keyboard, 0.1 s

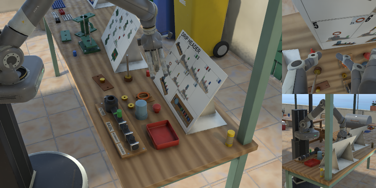R 58 827 1327, 15 99 -3, 13 -5 -99, 44, tips 0 -35 176, 30 125 157, 0 32 178, -30 122 160. Base. Camera 942, -1 60 80, 100 1 0

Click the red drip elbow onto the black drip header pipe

> a10 f5 w20 e2 j2
